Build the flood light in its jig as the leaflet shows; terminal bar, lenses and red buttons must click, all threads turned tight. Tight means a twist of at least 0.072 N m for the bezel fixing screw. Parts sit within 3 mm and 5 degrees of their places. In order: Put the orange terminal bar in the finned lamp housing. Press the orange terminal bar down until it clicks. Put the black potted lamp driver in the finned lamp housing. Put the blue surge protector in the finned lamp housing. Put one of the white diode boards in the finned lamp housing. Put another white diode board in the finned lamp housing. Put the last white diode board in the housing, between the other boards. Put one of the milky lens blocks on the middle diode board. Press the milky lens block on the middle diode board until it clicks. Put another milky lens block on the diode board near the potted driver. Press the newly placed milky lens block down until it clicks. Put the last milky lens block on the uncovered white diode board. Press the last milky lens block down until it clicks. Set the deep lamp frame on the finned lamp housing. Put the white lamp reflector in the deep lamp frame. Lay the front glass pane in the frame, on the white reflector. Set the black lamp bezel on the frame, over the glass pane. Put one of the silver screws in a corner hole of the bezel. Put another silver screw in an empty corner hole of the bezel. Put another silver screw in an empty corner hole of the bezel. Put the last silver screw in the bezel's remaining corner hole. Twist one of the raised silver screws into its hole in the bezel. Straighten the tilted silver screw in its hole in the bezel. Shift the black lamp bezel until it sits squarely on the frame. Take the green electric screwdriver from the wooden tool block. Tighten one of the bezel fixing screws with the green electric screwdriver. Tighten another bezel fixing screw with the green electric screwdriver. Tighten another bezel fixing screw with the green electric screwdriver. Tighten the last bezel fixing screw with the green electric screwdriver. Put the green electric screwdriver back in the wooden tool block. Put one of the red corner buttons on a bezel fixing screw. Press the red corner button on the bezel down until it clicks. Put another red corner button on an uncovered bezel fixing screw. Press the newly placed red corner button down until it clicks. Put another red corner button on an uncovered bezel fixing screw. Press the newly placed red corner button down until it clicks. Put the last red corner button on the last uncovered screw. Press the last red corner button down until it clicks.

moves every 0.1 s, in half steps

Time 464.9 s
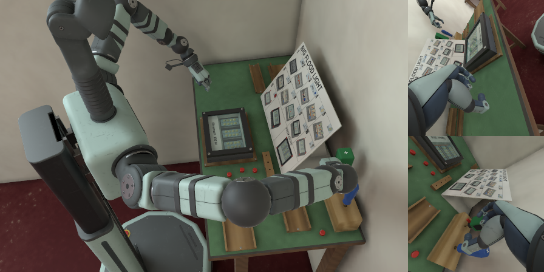C550 R569725388515599502504497600026t513511592i514563592m505537563r491534555e507647331 L481752526520598508441506580020t514483590i514438591m505463562r492466556e421653525

R500578428497504500500i500497499
R511582434497504500500t500507499i501491497m500500499r500500499
R514590447497504500500t499497500i500498500m501500500r501500500
R511598461497504500500t500499500m501500500r500500501
R504598478t501501500i500501501m500500501r500500501
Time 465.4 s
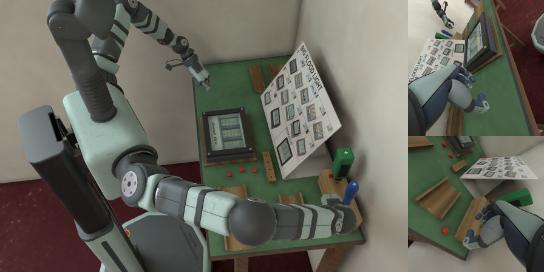C550 R572748373514599499507500600018t513516591i514558591m506537562r492534555e511659328 L481752526520598508441506580020t514483590i514438591m505463562r492466556e421653525

R501592489499502499500t501512496i502489495m500500498r500500498
R499574496t500501500i500501500m499500500r500500499
R497554500t500499500r500500501
R497530503t500496502m500500501r500500501
R499516501
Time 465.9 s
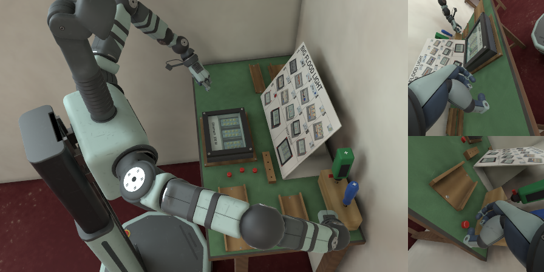C550 R572765371514599499508500600014t514520590i514558591m505537562r492534555e515670331 L482752526520598508441506580020t514483590i514438591m505463562r492466556e421652525

R499506501
hold
hold
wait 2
R499506499
R499514499
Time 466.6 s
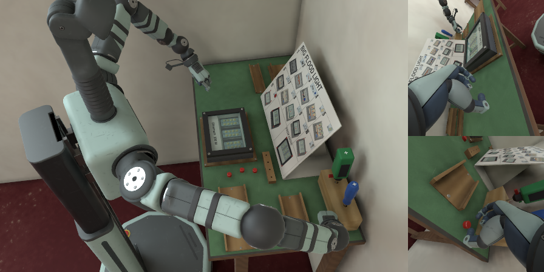C550 R572767372515599499508500600016t514519591i514559591m505537562r492534555e516671331 L481752526520598508441506580020t514483590i514438591m505463562r492466556e421652525

R499518499
R500516500
R500512500
R497510500
R497506500
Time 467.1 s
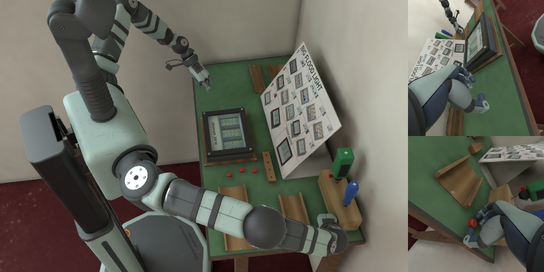C550 R572772372515599499508500600016t514519591i514559591m505537562r492534555e517675333 L481752526520598508441506580020t514483590i514438591m505463562r492466556e421653525

R497502500
R497500500
hold
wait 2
Rt500504499i500497500
Rt500505500i500495501
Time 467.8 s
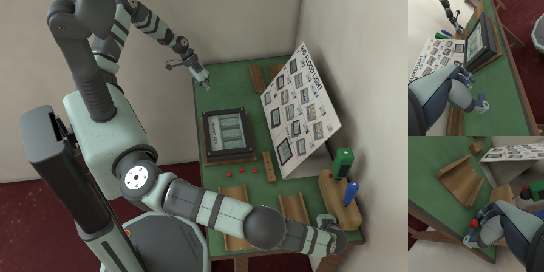C550 R572772372515599499508500600015t514520591i514559591m505537562r492534555e517675333 L481752526520598508441506580020t514483590i514438591m505463562r492466556e421652525

hold
Ri501495500
Ri501494500
Rt501502500
Rt500503500
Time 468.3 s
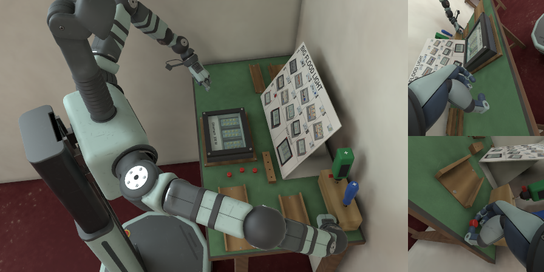C550 R572772372515599499508500600007t514524591i515551592m505537562r492534555e517675333 L481752526520598508441506580020t514483590i514438591m505463562r492466556e421653525

Rt500500499i500499499
Rt500501498i500497498m500500497r500500498
hold
Rt501503499i501496499r500500497
Rt500503499m500500497
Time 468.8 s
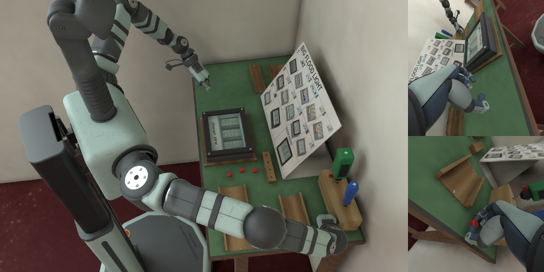C550 R572772372515599499508500600006t515525590i515551591m505537559r492534553e517675333 L481752526520598508441506580020t514483590i514438591m505463562r492466556e421653525

Rr500500498
Rm500500497r500500498
hold
hold
R499494499r500501499
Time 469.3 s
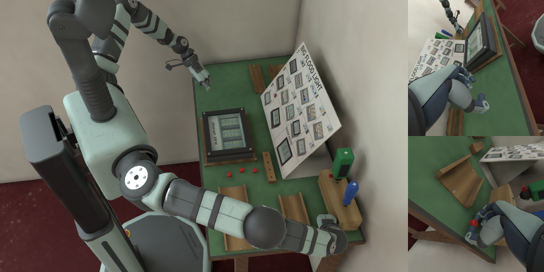C550 R572772372515599499508500600006t514525590i515550592m505537556r492534551e517675333 L481752526520598508441506580020t514483590i514438591m505463562r492466556e421653525

R496482501
R493466507500502500500
R478454520500508500500e486464481
R456452541500516500500
R438458560500520500500
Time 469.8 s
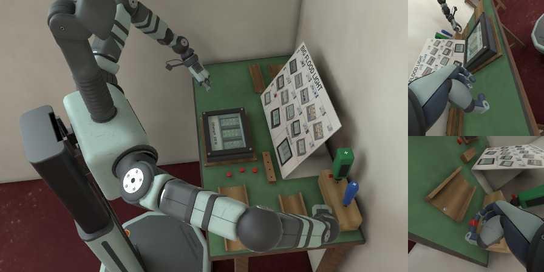C550 R566763377515599498516500599006t514525590i515551592m505537556r492535550e514667329 L481752526520598508441506580020t514483590i514438591m505463562r492466556e421653525

R426472571500522500500
R423482576500522500500
R422488578500522500500
R423488576500522500500
R423488579500524500500
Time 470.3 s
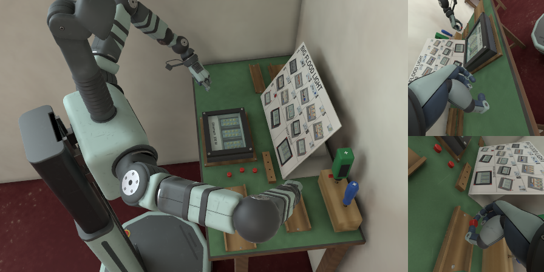C550 R547759397514599494535500594006t514525590i515551592m505537556r492535550e512660330 L481752526520598508441506580020t514483590i514438591m505463562r492466556e421653525

R429488582500524500500e525484561
R434488588500522500500e529484584
R442488591500522500500e528480606
R449488596501524499500e522478630
R456486601503524500500e510478646
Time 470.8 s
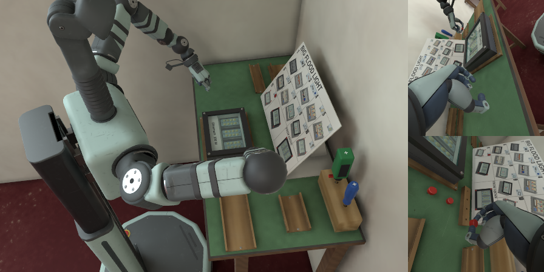C550 R531756420513599491554501584006t514525590i515551592m505537556r492535550e519654353 L481753526520598508441506580020t514483590i514438591m505463562r492466556e421653525

R460486605501524501500e497480650
R464486601500524500500
R466486597500522500500
R471492582501518501500
R479498561503514500500
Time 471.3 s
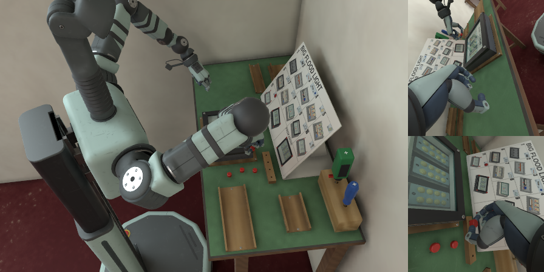C550 R523754444511599488568501573006t514525590i515551592m505537556r492535550e514651388 L481753527520598507441506580020t514483590i514438591m505463562r492466556e421652525

R488504535501510499500
R495508512
R500508500
R500504497
hold
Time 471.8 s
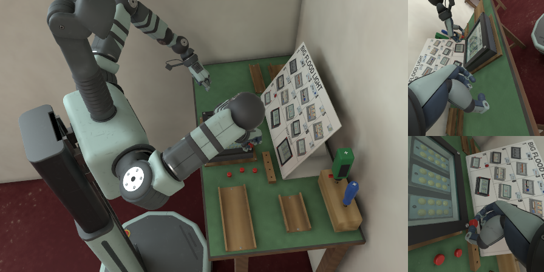C550 R522756447511599488570500571006t514525590i515551592m505537556r492535550e512653395 L481753527520598507441506580020t514483590i514438591m505463562r492466556e421652525

R497500497
hold
Rt500502500i500496498
hold
R500498497
hold
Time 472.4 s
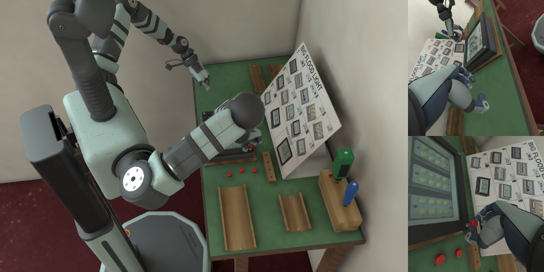C550 R522756447511599488570500571006t514525591i515550592m505537556r492535550e512653395 L481753527520598507441506580020t514483590i514438591m505463562r492466556e421652525

hold
hold
R502500496
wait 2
R497498497
hold
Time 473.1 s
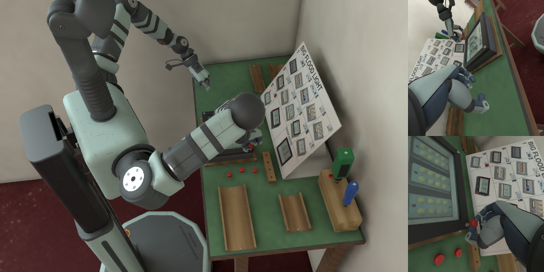C550 R522756447511599488570501571006t514525591i515550592m505537556r492535550e512653395 L481753527520598507441506580020t514483590i514438591m505463562r492466556e421652525

R497500497
R499506496
R499510496497500500500
R500510497
R499508499
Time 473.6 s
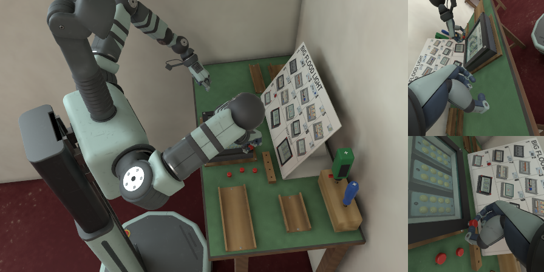C550 R522758447511599487570501571006t514525591i515550592m505537556r492535550e512654396 L481753527520598507441506580020t514483590i514438591m505463562r492466556e421652525

R499506496
R499504496
R500504497
hold
R499502499
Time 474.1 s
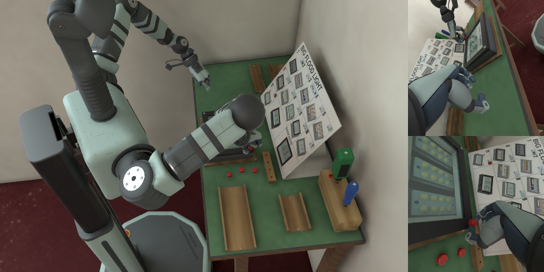C550 R523759447511599487570501571006t514525591i515550592m505537556r492535550e512655396 L481753527520598507441506580020t514483590i514438591m505463562r492466556e421652525

R497502497
R497502497
R497502497
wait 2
Rt500502499i500497498
R497498497t500501500i500499500
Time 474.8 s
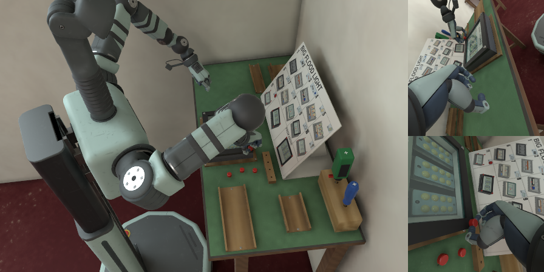C550 R522760447511599487570501571006t514525591i515551592m505537556r492535550e513656396 L481753527520598507441506580020t514483590i514438591m505463562r492466556e421652525

Rt500499500i500501500
R499496499
R500492497t500498500
R500486497i500501500
R499482499t500497500i500503500
R500482500503500500500t500495500i499508500m500500502r500500502
